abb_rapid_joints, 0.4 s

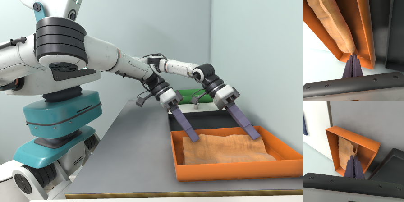R joints 100 -1 -111 85 -117 81 -115, 574 5 60, 60 -20 -77, -29 85 -45, 3. L joints 83 19 -90 58 -104 41 -121, 748 61 60, 61 -35 -72, -9 87 -49, 2. Torso joints 290. Base. Camera 633 -457 330, -37 88 -29, 93 37 -9
T_ROB_R: MoveAbsJ [99.6,-0.7,-111.4,84.7,-116.9,80.6,-114.6], vmax, fine, tool0;
T_ROB_R: g_MoveTo 2.6;
T_ROB_L: MoveAbsJ [82.7,18.8,-90.0,57.6,-104.5,40.8,-120.9], vmax, fine, tool0;
T_ROB_L: g_MoveTo 2.3;
Set_torso [290.1];
Set_base [0.0,0.0,0.0];

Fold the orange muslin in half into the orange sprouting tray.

T_ROB_R: MoveAbsJ [97.7,-4.3,-112.8,82.0,-118.0,80.9,-113.8], vmax, fine, tool0;
T_ROB_R: g_MoveTo 17.6;
T_ROB_L: MoveAbsJ [81.9,20.0,-91.2,58.5,-105.7,40.7,-120.8], vmax, fine, tool0;
T_ROB_L: g_MoveTo 18.3;
